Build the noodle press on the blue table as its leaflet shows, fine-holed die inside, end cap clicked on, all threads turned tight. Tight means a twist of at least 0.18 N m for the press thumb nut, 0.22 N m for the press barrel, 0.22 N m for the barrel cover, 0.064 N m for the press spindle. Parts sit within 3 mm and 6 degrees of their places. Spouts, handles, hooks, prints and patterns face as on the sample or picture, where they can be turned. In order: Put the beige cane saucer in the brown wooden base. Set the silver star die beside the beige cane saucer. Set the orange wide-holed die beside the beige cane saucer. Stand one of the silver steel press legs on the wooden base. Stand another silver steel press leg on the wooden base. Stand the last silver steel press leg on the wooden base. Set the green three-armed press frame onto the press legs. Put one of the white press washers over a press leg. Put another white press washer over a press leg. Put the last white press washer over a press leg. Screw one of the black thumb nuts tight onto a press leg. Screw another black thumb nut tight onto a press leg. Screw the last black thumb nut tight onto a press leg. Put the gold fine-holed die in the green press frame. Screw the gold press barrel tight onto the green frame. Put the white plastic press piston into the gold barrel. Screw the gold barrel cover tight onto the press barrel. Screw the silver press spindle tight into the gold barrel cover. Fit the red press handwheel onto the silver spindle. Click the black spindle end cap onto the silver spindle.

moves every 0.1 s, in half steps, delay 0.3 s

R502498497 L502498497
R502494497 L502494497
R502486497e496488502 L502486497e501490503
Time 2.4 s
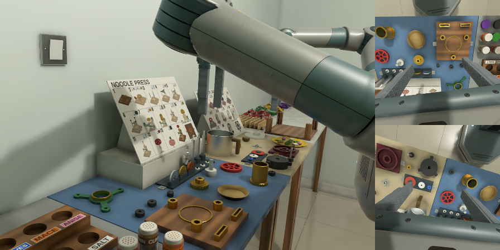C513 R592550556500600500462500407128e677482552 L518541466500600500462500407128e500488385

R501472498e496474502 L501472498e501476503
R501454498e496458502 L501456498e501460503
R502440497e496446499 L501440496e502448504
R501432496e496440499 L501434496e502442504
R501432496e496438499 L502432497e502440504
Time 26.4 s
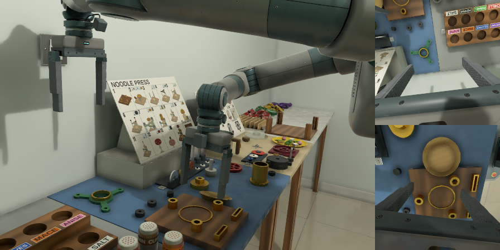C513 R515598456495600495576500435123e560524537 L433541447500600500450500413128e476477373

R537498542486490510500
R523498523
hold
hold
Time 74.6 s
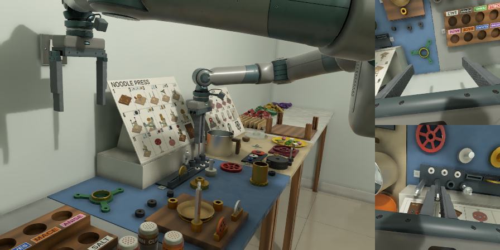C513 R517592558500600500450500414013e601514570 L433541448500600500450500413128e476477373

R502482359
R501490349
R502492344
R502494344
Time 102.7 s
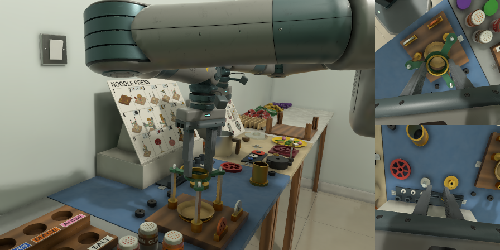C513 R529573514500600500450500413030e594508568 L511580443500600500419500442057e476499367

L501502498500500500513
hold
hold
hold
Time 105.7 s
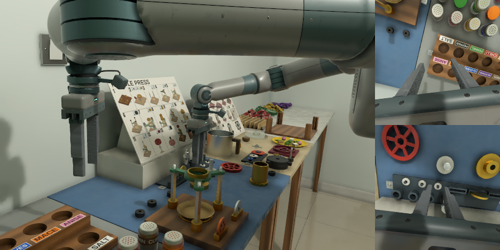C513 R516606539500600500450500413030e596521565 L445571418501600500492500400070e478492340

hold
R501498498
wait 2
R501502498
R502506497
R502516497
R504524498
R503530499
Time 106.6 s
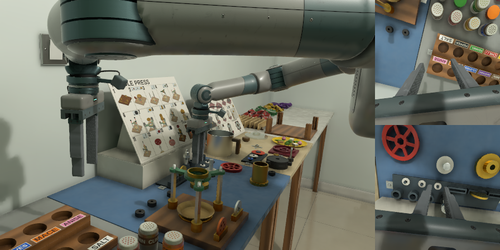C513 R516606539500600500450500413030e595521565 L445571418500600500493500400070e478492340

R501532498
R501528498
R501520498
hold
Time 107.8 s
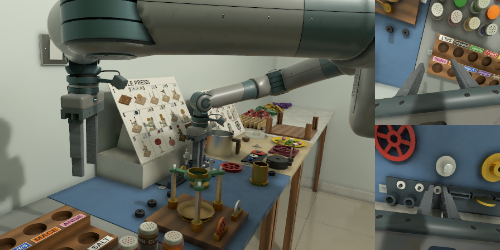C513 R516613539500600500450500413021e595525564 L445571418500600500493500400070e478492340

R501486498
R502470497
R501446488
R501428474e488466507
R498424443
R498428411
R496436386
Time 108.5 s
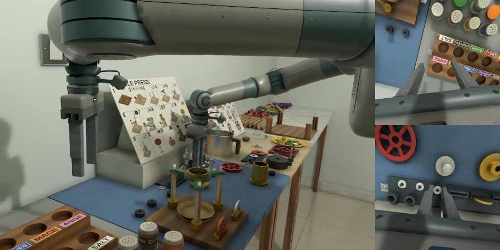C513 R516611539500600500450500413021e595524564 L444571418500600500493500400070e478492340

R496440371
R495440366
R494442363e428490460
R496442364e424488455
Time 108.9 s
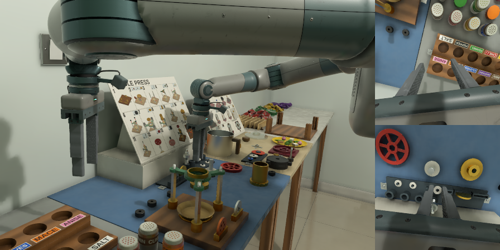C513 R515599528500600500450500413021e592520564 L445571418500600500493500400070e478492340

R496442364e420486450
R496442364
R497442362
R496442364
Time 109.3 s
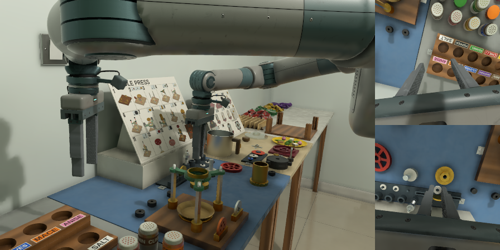C513 R514591507500600500450500413020e582518559 L445571418500600500493500400070e478492340

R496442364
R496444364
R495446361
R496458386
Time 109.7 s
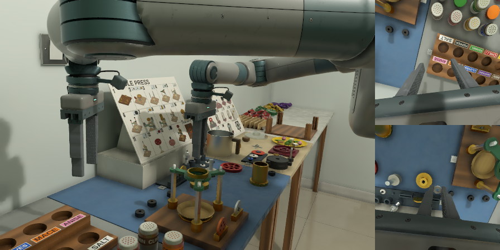C513 R513583489500600500450500413020e569516550 L444571418500600500493500400070e478492340

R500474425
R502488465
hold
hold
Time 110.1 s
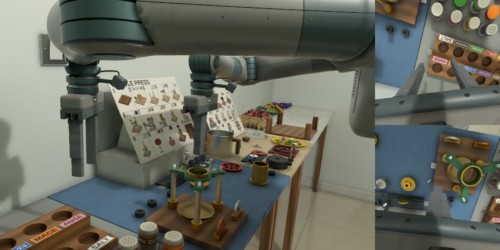C513 R511574465500600500450500413000e556514537 L444571417500600500493500400070e478492340

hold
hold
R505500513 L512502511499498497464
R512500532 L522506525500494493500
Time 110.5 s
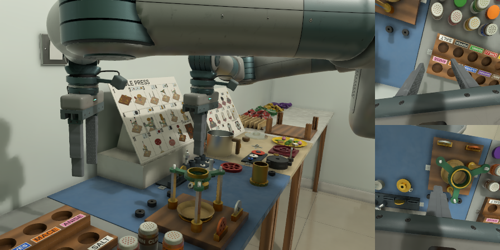C513 R511572461500600500450500413000e554514534 L445571418500600500493500400070e478492340

R523502566 L542514553498488484500
R532504595 L559520577499484477500
R540506619 L576526598500480471500
R543508633 L585530606501478470500
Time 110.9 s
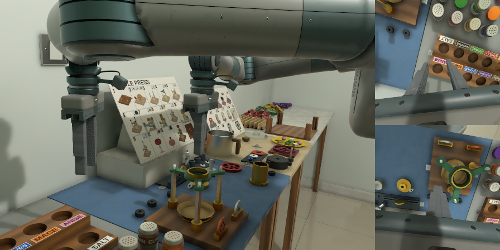C513 R512573462500600500450500413000e555514535 L445571418502600500494500400034e478492341

R545508640 L588532608503476468500
R545508640 L588532608504476466500
R547508641e610486584 L590534610504476466500
R547508641 L589534611505476467500
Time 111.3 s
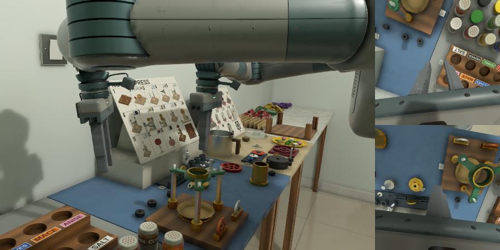C513 R517574478500600500450500413000e566514547 L455575431515599500503500400034e476496352

R546508642 L589534611506476466500e509550586
R546508642 L587534610508474467500
R547508641 L587534610510474468500
R545508640 L587538607510474468500
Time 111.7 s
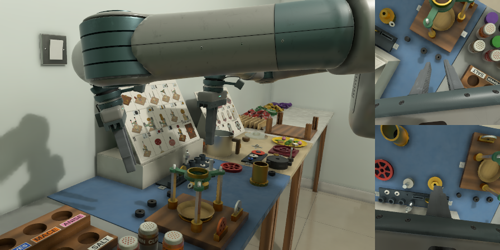C513 R522575497500600500450500413000e582513561 L466580446530595504514500401034e476504366

R546508635 L585544606513476467500
R542506627 L582552600513476467500
R534504603 L579564597514476469500
R524502575 L577570593516474470500
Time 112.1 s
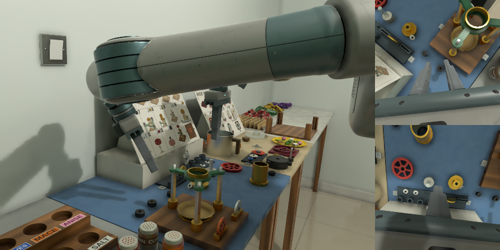C513 R529576519500600499450500413000e600511570 L480586463545588512527500404034e478512377

R515500542 L573576588515476471500
L566576581516476472500
L553564565513480477500
L541548547511484483500
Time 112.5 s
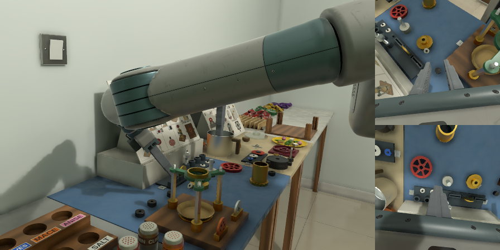C513 R535578540500600499450499413000e613509574 L494595481558577526541500409034e483524385

R501498498 L525526527
hold
L505502503
hold
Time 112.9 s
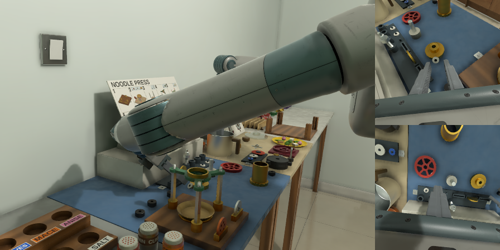C513 R536578542500600500450500413000e615509575 L502606493565566538551500414034e490537391

hold
hold
hold
hold
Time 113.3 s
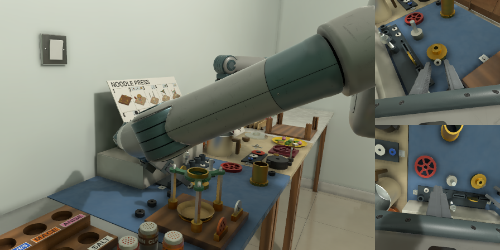C513 R536578542500600500450500413000e615509575 L504608495565565540552500415034e491539392

R501496496 L501496496
hold
hold
R501498496
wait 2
L504500498
L507504500
L514510505
L520516509501500498500
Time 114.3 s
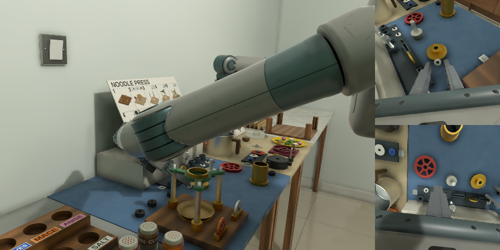C513 R536578542500600500450500413000e615509575 L504608494565565540552500415034e491539391

L524520511
L525520512
L520516509
L515512506
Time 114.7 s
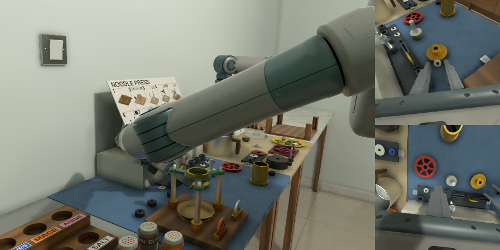C513 R536578542500600500450500413000e615509575 L506610495565565540552500415034e491540392

hold
hold
L503500499
L503498499501500498466
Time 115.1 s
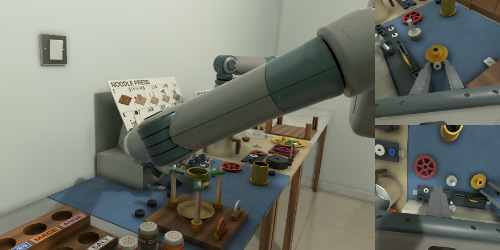C513 R536578542500600500450500413000e615509575 L508612497565564540552500415034e493542394

hold
hold
L502498497
hold
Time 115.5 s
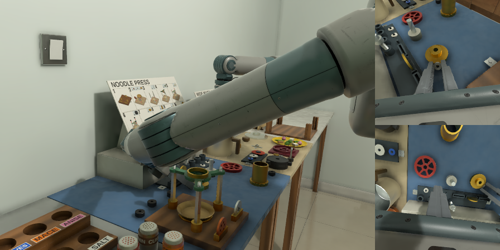C513 R536578542500600500450500413000e615509575 L509613498565564540552500415020e494542394

hold
L493490493
L483478486499500502500
L470458473498500503500
L466442458497500508500
L472424438492500516500e449432436
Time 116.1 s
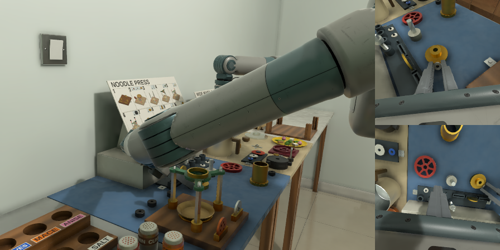C513 R536578542500600500450500413000e615509575 L509613497566564540552500415020e494543394

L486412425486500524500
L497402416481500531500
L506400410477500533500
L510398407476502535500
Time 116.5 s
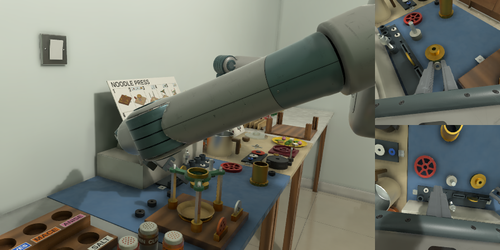C513 R536578542500600500450500413000e615509575 L504604491562568539553501415020e489537388

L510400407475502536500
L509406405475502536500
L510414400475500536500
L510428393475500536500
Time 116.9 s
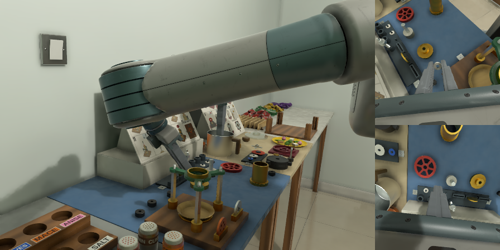C513 R536578542500600500450500413000e615509575 L504589478548582531553501415020e480520375

L512444387477500538500
L512462380477500538500
L512478373474500538500e497434462
L512488373475500536500e499442466
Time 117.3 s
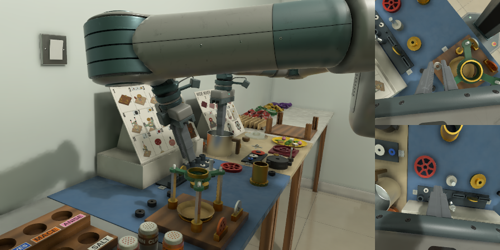C513 R536578542500600500450500413000e615509575 L506576463531593520553500415020e476503367

L512494380476500535500
L510496400481500528500
L506498427486500520500
L503498456
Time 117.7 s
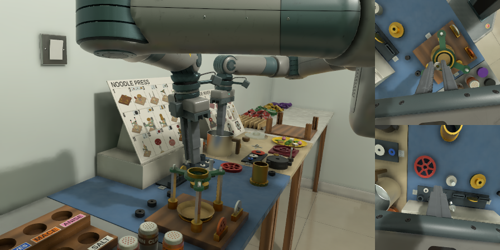C513 R536578542500600500450500413000e615509575 L507573444511599508553501415020e475492360

hold
L501500491498500503500
hold
L502498497
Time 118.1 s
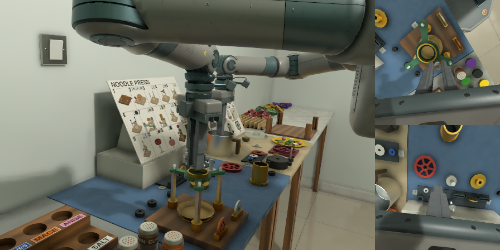C513 R536578542500600500450500413000e615509575 L508572433501600501553500415020e476488356

hold
L503500495
L508504481
L514510469
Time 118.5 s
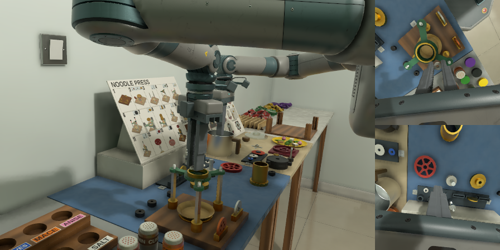C513 R536578542500600500450500413000e615509575 L508573433500600500553500415020e476487356

L518514459
L520516456
L516516462498500499500
L511514473
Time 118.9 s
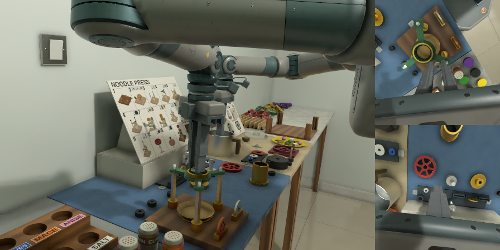C513 R536578542500600500450500413000e615509575 L509573431500600500553500415020e476488355

L506514485
L505514493
L502514497
L502512497
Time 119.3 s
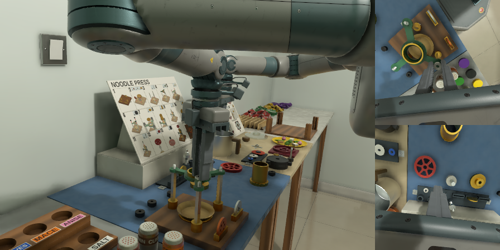C513 R536578542500600500450500413000e615509575 L511576425500600500553500415020e476490350

L501508498
hold
hold
hold
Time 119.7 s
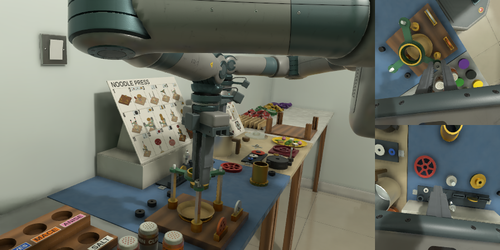C513 R536578542500600500450500413000e615509575 L512578425500600499552499415020e476492350

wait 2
L501504498
L501508498
L501512498
L501512498
hold
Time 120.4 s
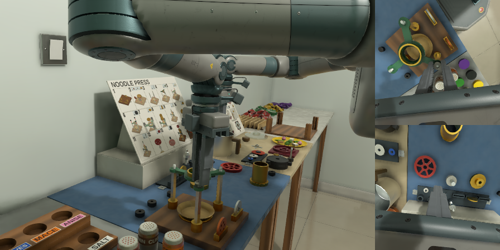C513 R536578542500600500450500413000e615509575 L512579425500600499553499415020e476492350

L504504498
hold
hold
hold
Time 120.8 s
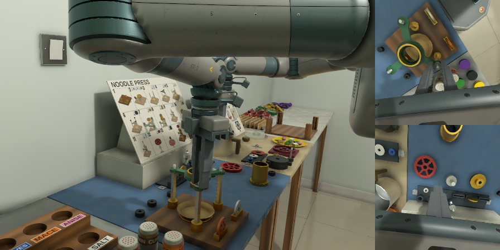C513 R536578542500600500450500413000e615509575 L511581425500600499552499415020e476493350

hold
L501500498501500498512
hold
L501500498
hold
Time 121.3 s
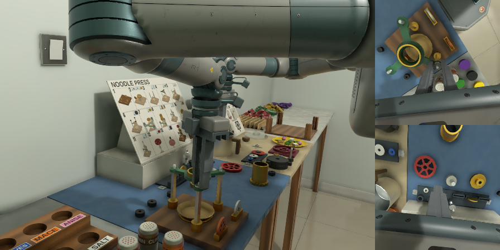C513 R536578542500600500450500413000e615509575 L512581425500600500553500415020e476494350

hold
hold
R497506501500500500532 L501482498
R491520503 L495466497500498500500
R479544510e477514491 L469458489500488500500e504466476
